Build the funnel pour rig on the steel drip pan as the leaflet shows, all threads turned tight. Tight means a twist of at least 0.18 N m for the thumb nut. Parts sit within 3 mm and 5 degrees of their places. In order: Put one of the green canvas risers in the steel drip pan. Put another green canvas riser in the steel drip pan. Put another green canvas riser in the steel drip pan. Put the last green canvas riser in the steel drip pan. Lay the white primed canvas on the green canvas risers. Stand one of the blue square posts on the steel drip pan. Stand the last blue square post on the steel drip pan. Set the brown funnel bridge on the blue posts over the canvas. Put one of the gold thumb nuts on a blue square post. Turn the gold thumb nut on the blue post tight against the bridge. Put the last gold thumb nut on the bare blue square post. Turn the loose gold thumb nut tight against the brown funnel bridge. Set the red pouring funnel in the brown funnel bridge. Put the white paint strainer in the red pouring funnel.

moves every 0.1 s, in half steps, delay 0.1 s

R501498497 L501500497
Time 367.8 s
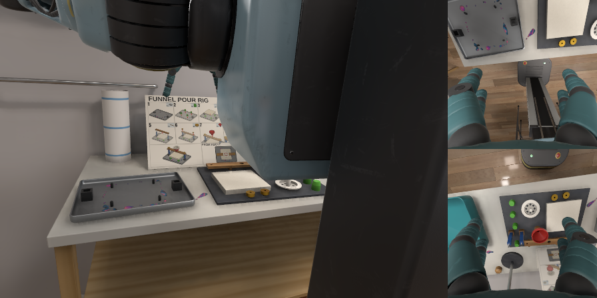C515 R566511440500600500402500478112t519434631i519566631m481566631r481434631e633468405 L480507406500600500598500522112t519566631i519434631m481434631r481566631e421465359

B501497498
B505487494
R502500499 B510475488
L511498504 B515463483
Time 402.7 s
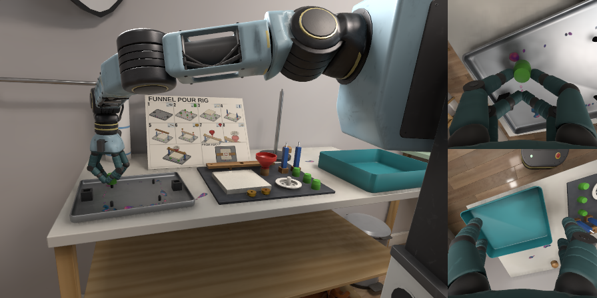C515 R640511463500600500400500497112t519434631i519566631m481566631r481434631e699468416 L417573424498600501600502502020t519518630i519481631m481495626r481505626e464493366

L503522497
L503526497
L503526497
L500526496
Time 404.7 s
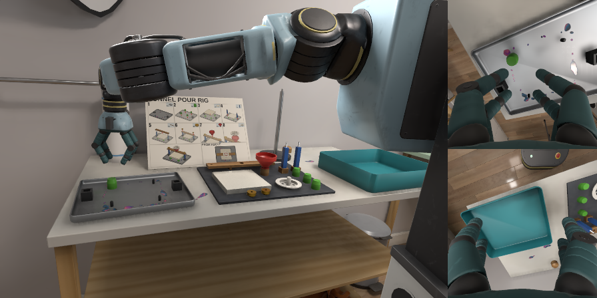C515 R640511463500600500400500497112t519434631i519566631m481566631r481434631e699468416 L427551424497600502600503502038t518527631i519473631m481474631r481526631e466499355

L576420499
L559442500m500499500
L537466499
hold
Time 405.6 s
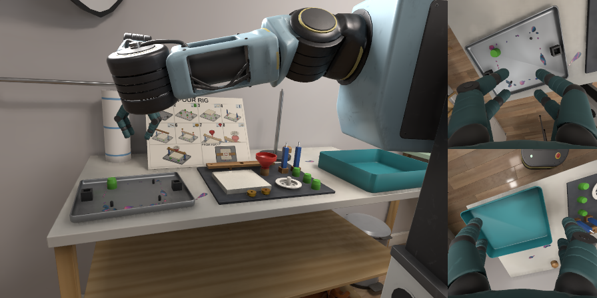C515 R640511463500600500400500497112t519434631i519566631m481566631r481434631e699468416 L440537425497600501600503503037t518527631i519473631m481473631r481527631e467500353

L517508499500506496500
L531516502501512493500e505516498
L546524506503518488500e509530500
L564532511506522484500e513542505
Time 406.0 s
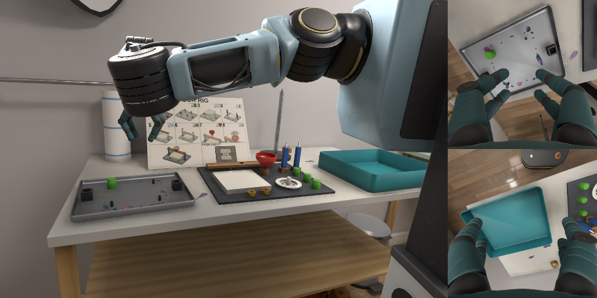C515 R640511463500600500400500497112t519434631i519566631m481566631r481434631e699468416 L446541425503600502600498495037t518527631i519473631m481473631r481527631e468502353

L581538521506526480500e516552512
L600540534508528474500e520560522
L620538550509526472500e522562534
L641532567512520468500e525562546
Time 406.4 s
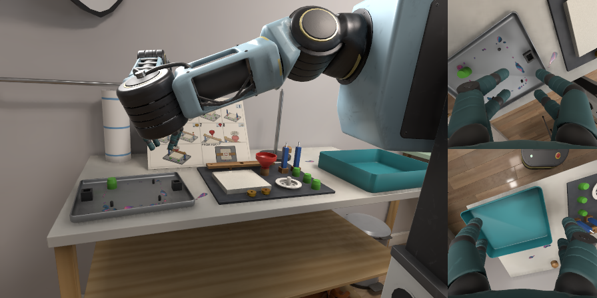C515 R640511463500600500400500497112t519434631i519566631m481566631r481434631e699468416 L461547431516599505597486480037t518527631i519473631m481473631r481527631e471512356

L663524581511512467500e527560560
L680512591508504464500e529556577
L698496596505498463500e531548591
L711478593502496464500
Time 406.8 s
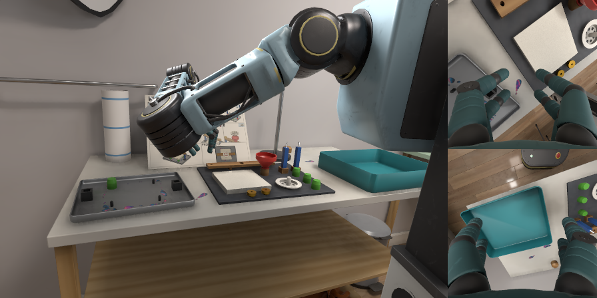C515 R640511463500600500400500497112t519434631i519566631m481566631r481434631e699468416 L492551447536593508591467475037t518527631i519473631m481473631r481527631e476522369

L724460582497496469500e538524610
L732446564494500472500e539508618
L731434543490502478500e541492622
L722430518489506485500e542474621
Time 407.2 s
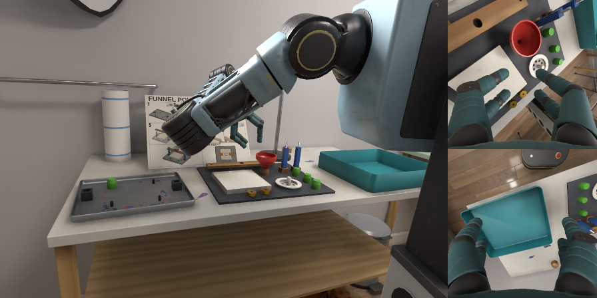C515 R640511463500600500400500497112t519434631i519566631m481566631r481434631e699468416 L538541460551586503584451477037t518527631i519473631m481473631r481527631e482524390

L707432494487506495500e542456619
L688442470486504504500e540442611
L661456453489502514500e541428602
L633470444490500522500e538418590
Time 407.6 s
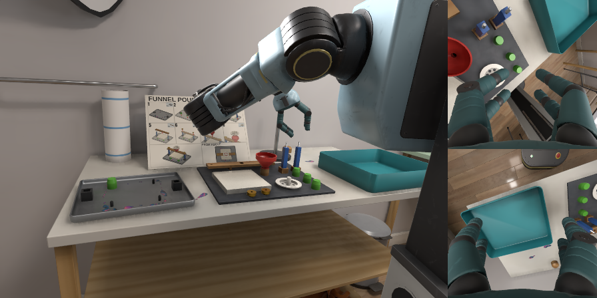C515 R640511463500600500400500497112t519434631i519566631m481566631r481434631e699468416 L567532456548588495585453478037t518527631i519473631m481473631r481527631e490515411

L603486441491496528500e537408580
L573500442492490532500e534406566
L545512449496486535500e530404552
L521520458498482536500e529410540
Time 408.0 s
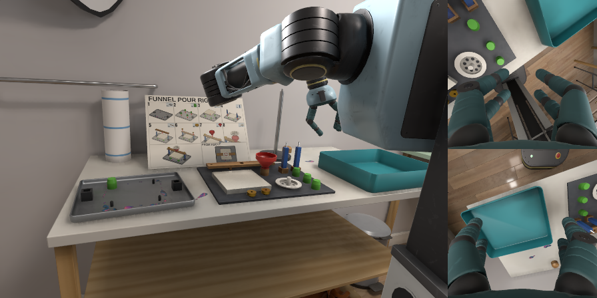C515 R640511463500600500400500497112t519434631i519566631m481566631r481434631e699468416 L582532446530595493594469483037t518527631i519473631m481473631r481527631e497498423

L501524467502480534500e524412529
L490524476503480531500e525420522
L480522485504480529500e520432515
L478516490504482524500e519440509
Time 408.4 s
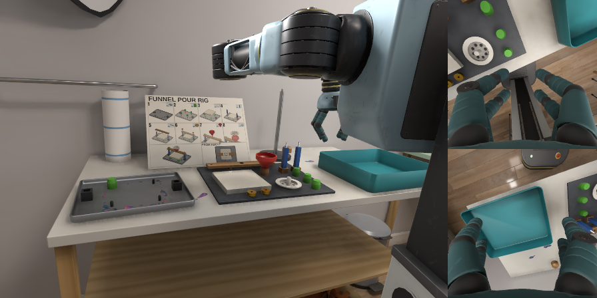C515 R640511463500600500400500497112t519434631i519566631m481566631r481434631e699468415 L581536442511599497599489495037t518527631i519473631m481473631r481527631e501484428

L478512494504486520500e513452505
L481508495504490514500e510468502
L488504499502494510500
L495502498502496504500
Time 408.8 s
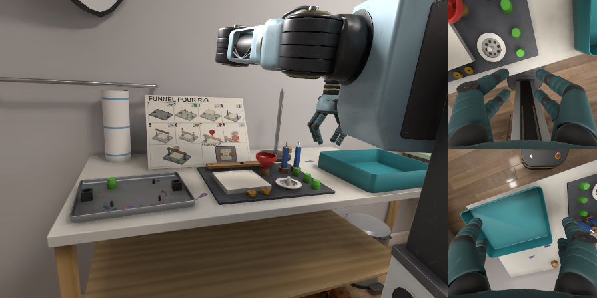C515 R640511463500600500400500497112t519434631i519566631m481566631r481434631e699468415 L578538441501600500600499502037t518527631i519473631m481473631r481527631e502477428

hold
hold
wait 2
L497500497
hold
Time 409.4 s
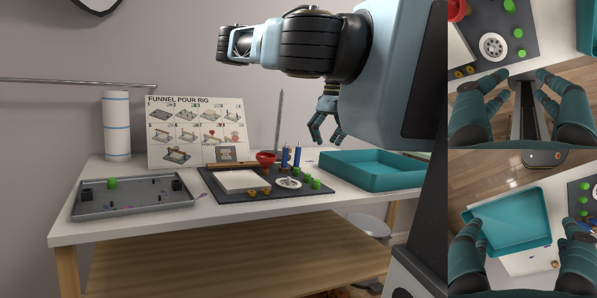C515 R640511463500600500400500497112t519434631i519566631m481566631r481434631e699468415 L578538441500600500600500503037t518527631i519473631m481473631r481527631e503477428

L497500497
hold
hold
L497520499
L497542499
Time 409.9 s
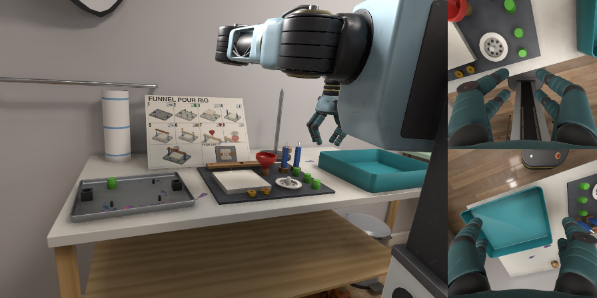C515 R640511463500600500400500497112t519434631i519566631m481566631r481434631e699468415 L578538441500600500600500503037t518527631i519473631m481473631r481527631e502477428

L499570498
L499588498
L498600496
L498598496
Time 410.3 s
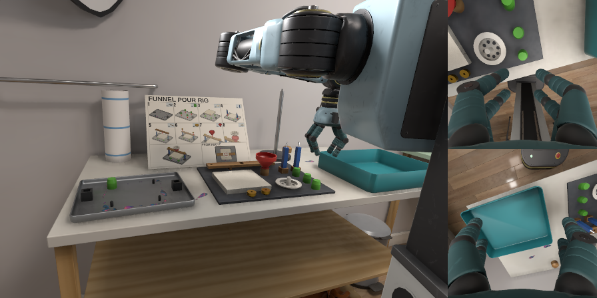C515 R640511463500600500400500497112t519434631i519566631m481566631r481434631e699468415 L577552441500600500600500503037t518527631i519473631m481473631r481527631e503484429

L498580496
L498558496
L499532498
hold
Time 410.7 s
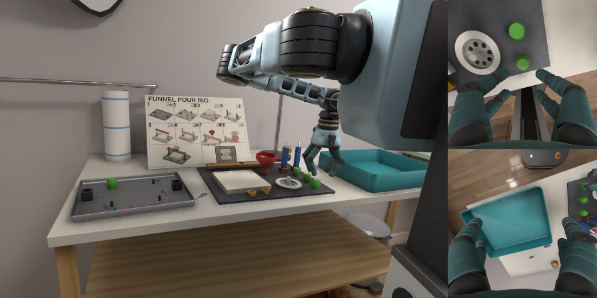C515 R640511463500600500400500497112t519434631i519566631m481566631r481434631e700468415 L577565441500600500600500503037t518527631i519473631m481473631r481527631e505490429

hold
hold
L499518498
L499536498
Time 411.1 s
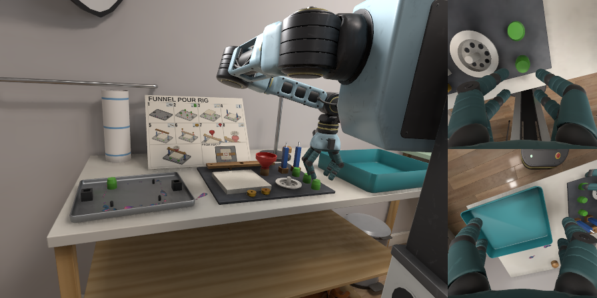C515 R640511463500600500400500497112t519434631i519566631m481566631r481434631e700468415 L577567441500600500600500503037t518527631i519473631m481473631r481527631e505491429

L499544498
L499538498
L499524498
hold
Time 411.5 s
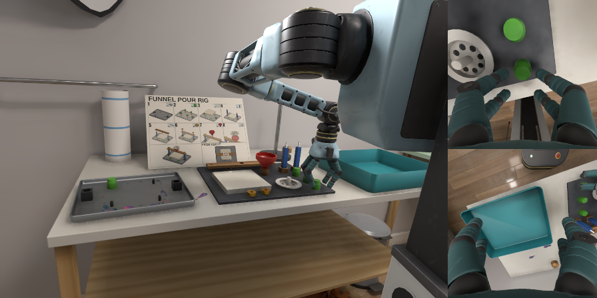C515 R640511463500600500400500497112t519434631i519566631m481566631r481434631e699468415 L578574441500600500600500503037t518527631i519473631m481473631r481527631e506494429

hold
hold
Lt500494500i500506500m500505500r500494500
Lt500497499i500504499m500504499r500495499
Lt500487496i500520494m500520494r500480494
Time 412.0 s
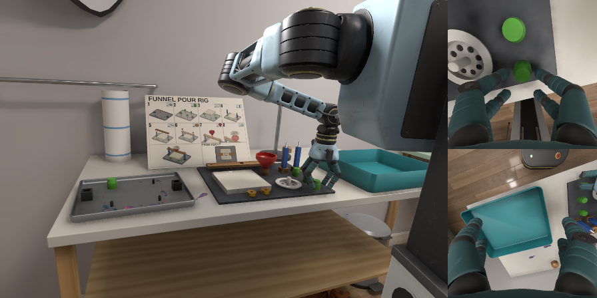C515 R640511463500600500400500497112t519434631i519566631m481566631r481434631e699468415 L578574441500600500600500503031t518523631i519476631m481476631r481524631e506495429

Lt500496500i500505500m500504500r500495500
Li500502501m500502501r500497501
Lt500504502i500496502m500499503r500502503
Lt500490497i500517494m500515495r500485495
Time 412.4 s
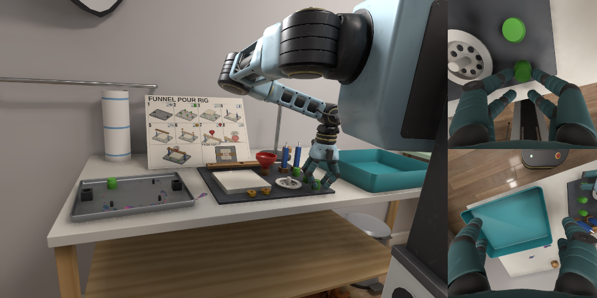C515 R640511463500600500400500497112t519434631i519566631m481566631r481434631e699468415 L578574441500600500600500503024t518521631i519480631m481482630r481517631e506494429

Lt500478490i500534482m500532483r500468482
Lt500469483i500543470m500540471r500460470
Lt500472485i500540473m500528479r500472478
Lt500473486i500540474m500527481r500473480
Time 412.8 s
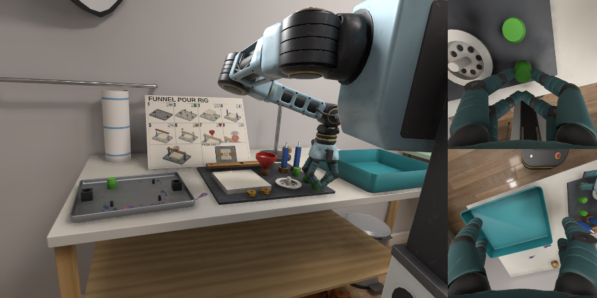C515 R640511463500600500400500497112t519434631i519566631m481566631r481434631e699468415 L578574441500600500600500503018t518517629i519483630m481495626r481505626e506494429

Lt500474487i500539475m500526482r500474481
Lt500474488r500474482
Lt500475488i500538476m500525483
L499496498r500475482
L495474498e496480502
L488450497t500476489i500537477m500524484r500476483
L458432494
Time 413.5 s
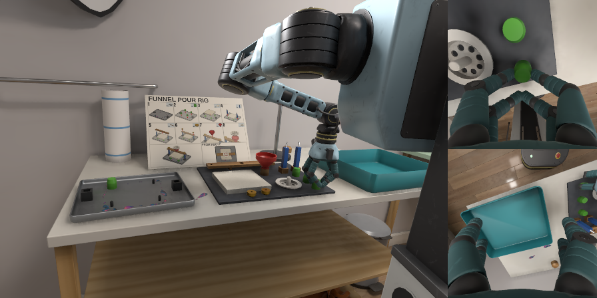C515 R640511463500600500400500497112t519434631i519566631m481566631r481434631e699468415 L577572441500600500600500503018t518518629i519483630m481495626r481505626e505492429

L426430491
L393448490
L375470489
L368490488i500537478r500476484
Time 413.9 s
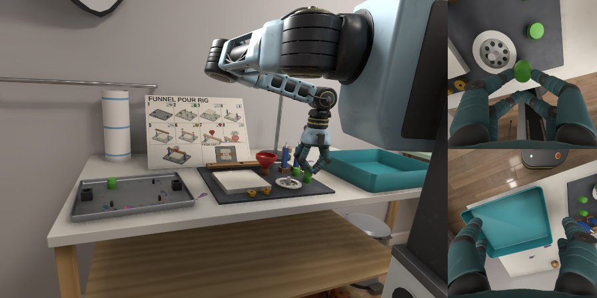C515 R640511463500600500400500497112t519434631i519566631m481566631r481434631e700468415 L561561440501600501600499503018t518518629i519483630m481495626r481505626e489486420

L365498487
L366502489m500523485
L365502487
L365502487
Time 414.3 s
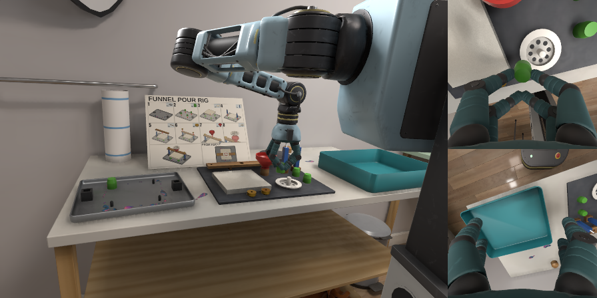C515 R640511463500600500400500497112t519434631i519566631m481566631r481434631e700468415 L540561439501600500600499503018t518518629i519483630m481495626r481505627e473485401

L364502488t501477490i500536478r500477484
L364502488
L365502487
L365502487
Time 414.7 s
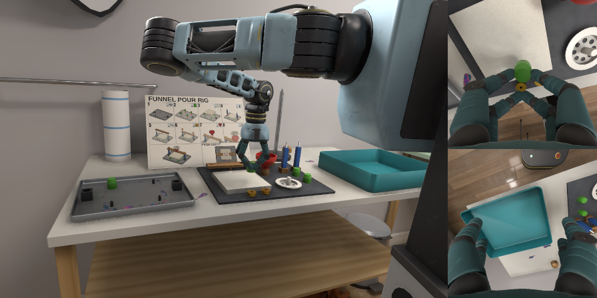C515 R640511463500600500400500497112t519434631i519566631m481566631r481434631e699468415 L516561437501600500600499503018t519518630i519483630m481495626r481505627e465485381

L365502487i500535479m500522486r500478485
L365502487
L365502487t499478491i500535480r500478486
L366500489
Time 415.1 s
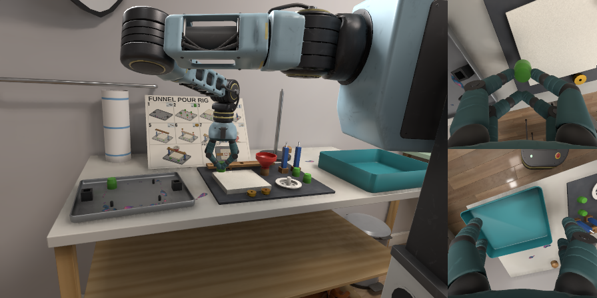C515 R640511463500600500400500497112t519434631i519566631m481566631r481434631e699468416 L492561435501600500600499503018t519518630i519483630m481495626r481505627e463485366

Re499500503 L366500489i500534480m500521487r500479486e502506460
L366502489t500479491i500533481m500520488r500479487
L368502488i500532482m500519488r500480487
L370506487t501480492i500531483m500518489r500481489
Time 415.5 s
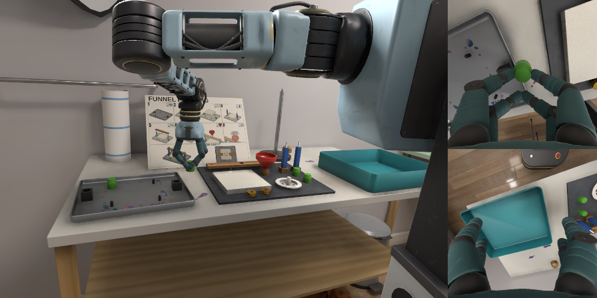C515 R640511463500600500400500497112t519434631i519566631m481566631r481434631e699468416 L465562434501600500600499503019t518518630i519483630m481495627r481505627e464486360

L377510489r500482489
L402518491t500481492i500531484m500518490
L431522493i500530484m500517490
L465518496r500483489
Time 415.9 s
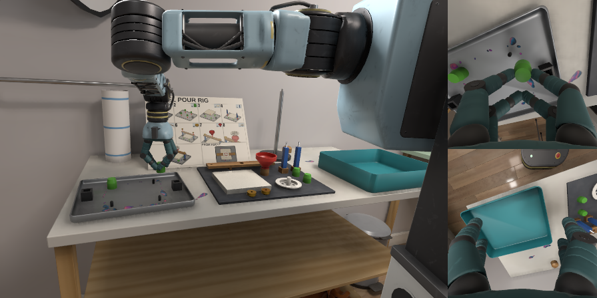C515 R640511463500600500400500497112t519434631i519566631m481566631r481434631e699468416 L448564432501600500600499503019t519518630i519483630m481494627r481505627e463485361

Li500530485r500483490
L499500498
hold
L502498499501500502500t500482493i500529485m500516491
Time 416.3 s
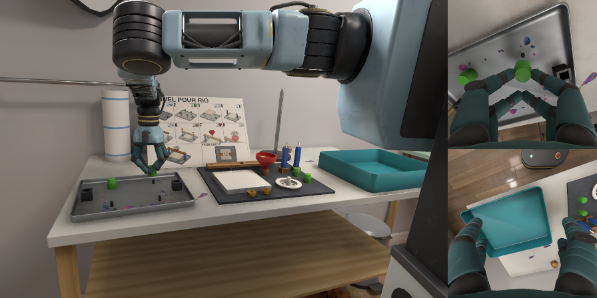C515 R640511463500600500400500497112t519434631i519566631m481566631r481434631e699468416 L445566432501600500600499503019t518518630i519483630m481494627r481505627e463485362

L502498499
hold
Lr500484491
hold
L504498498
Lt500483494i500528486m500515492
L504496498
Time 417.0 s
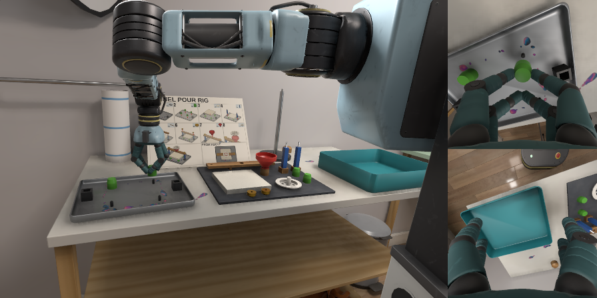C515 R640511463500600500400500497112t519434631i519566631m481566631r481434631e699468416 L445566432500600500600500503019t518518630i519483630m481494627r481505627e463485362

L504496498r500485491
hold
Lt500484494i500527487m500514493r500486492
hold
L502504505t500485494i500525488m500513493r500487493
L502512519m500512493r500488493
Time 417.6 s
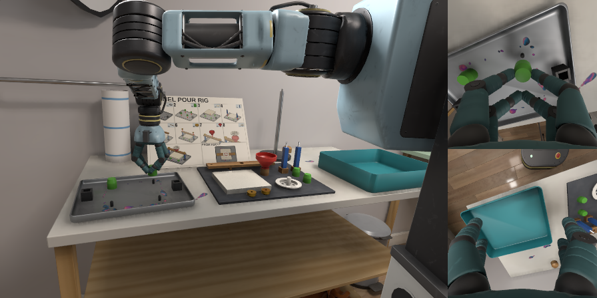C515 R640511463500600500400500497112t519434631i519566631m481566631r481434631e699468416 L445566432500600500600500503019t518518630i519483630m481494627r481505627e463485362

L500518524
L500520515
L500520504
L502520499
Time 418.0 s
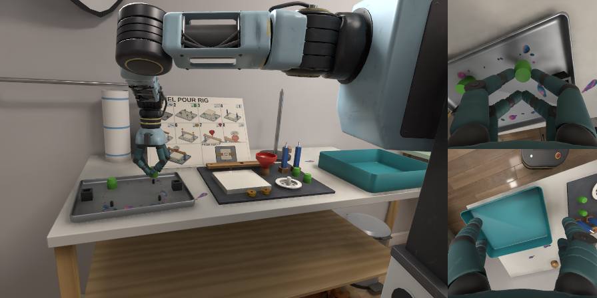C515 R640511463500600500400500497112t519434631i519566631m481566631r481434631e699468416 L445570436500600500600500503019t518518630i519483630m481494627r481505627e463485367

L501520497
L501520497
L502520499
L502522499t500484494i500526487m500513493r500486492
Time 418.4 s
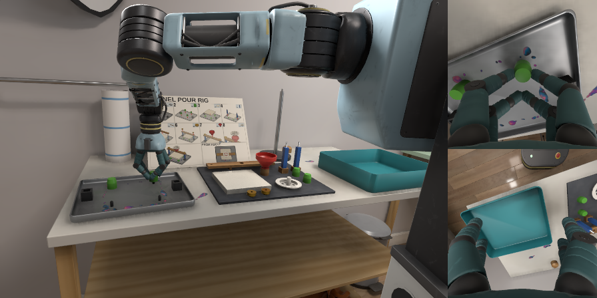C515 R640511462500600500400500497112t519434631i519566631m481566631r481434631e699468416 L445573436500600500600500503019t518518630i519483630m481494627r481505627e463485368

L501526497i500527487m500514492
L501528497t500483494i500528486m500515492r500485491
L500526496t500482493i500529485m500516491r500484490
hold
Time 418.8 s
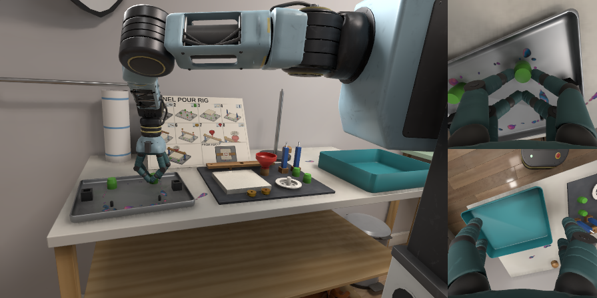C515 R641511462500600500400500497112t519434631i519566631m481566631r481434631e699468416 L445575436500600501600500503019t518518630i519483630m481494627r481505627e463486370

Li500528486
Lt500481492i500530485m500518490r500482489
Lt500480491i500532484m500519488r500481488
Li500532483
L499514498t500489497i500517494m500510495r500490495
L499510498t500500501i500499500m500499500r500501500
L499504498t500502500i500498500m500498500r500502500
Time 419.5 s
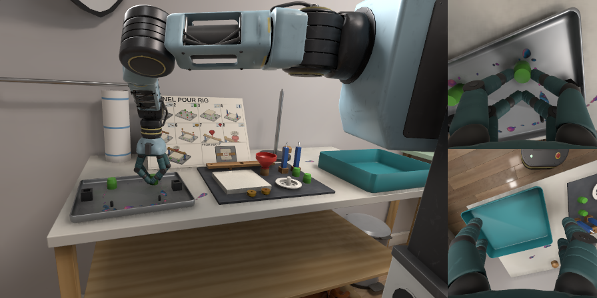C515 R641511462500600500400500497112t519434631i519566631m481566631r481434631e699468416 L445575436499600502600500503021t518518630i519481630m481494627r481506627e463486370

L498500496t500504500i500496500m500496500r500504500
L498484496t500509500i500493500m500487502r500514502
L501460497t500510501i500491501m500485503r500516503
L522442499t500507501i500496501m500486503r500515503
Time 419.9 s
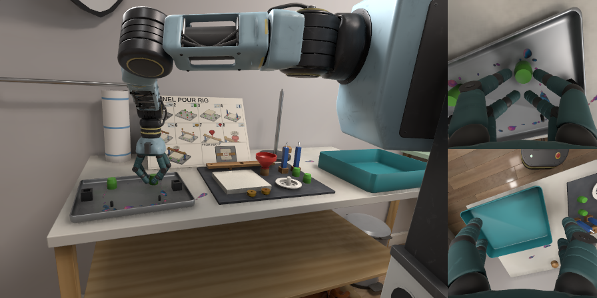C515 R640511463500600500400500497112t519434631i519566631m481566631r481434631e699468416 L445572436500600500600500503039t518528631i519473631m481481629r481519630e463485368

L553434505t500501501m500490502r500510502
L585444510t500498500
L609464515497498499500m500496501
L625484517r500502500
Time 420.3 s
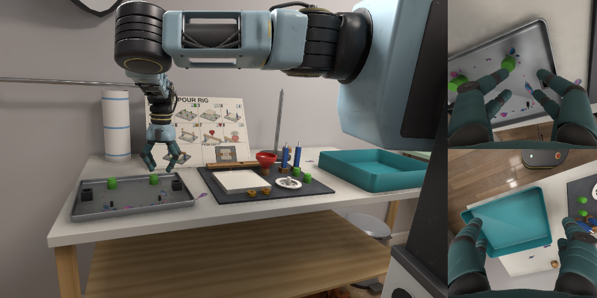C515 R640511463500600500400500497112t519434631i519566631m481566631r481434631e699468416 L457564437500600500600500503038t518528631i519473631m481474631r481526631e463485365

L631496519499496498500
L633500518
L634502517
L634502515500498500500
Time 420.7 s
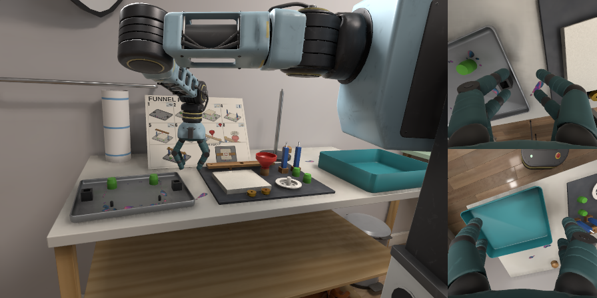C515 R640511463500600500400500497112t519434631i519566631m481566631r481434631e699468416 L480564441499600500600501505038t518527631i519473631m481473631r481527631e463485370

L634502517
Re498500501 L633502518499496498500e512498578
L633502518e516492587
L630502517
